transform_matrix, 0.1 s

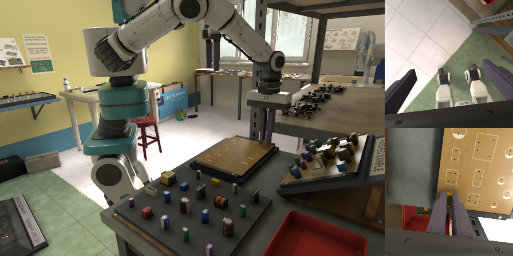R 522 -359 903, 0 0 -100, -66 75 0, 10. L 439 39 1119, 0 0 -100, 0 -100 0, 128. Base. Camera 170 -1041 1217, 14 93 -34, 99 -16 -4
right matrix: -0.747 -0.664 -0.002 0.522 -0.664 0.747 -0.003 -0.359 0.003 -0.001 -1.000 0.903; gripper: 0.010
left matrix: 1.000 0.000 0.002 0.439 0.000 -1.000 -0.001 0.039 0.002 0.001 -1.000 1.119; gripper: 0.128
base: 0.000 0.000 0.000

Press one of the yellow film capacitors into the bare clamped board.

right matrix: -0.743 -0.669 -0.003 0.522 -0.669 0.743 -0.003 -0.359 0.004 0.000 -1.000 0.894; gripper: 0.000
